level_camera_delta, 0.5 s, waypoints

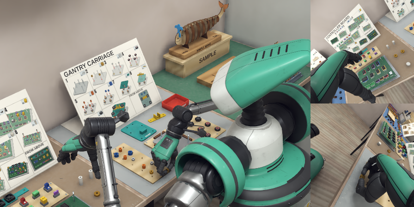R 27 1210 1450, -2 100 2, -64 1 -77, 3, tips 18 33 106, 19 58 108, 7 44 66, -10 42 59, -22 41 53. L -216 949 1169, 0 100 0, 73 0 -68, 96, tips 15 12 123, 21 -106 124, 4 -106 125, -13 -107 122, -28 -104 102. Base. Camera 2065, -1 53 85, 100 1 0

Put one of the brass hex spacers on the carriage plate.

R456481536534502541498t500503499i500498499m500500501r500500500l500500501 L500500500 B500500500
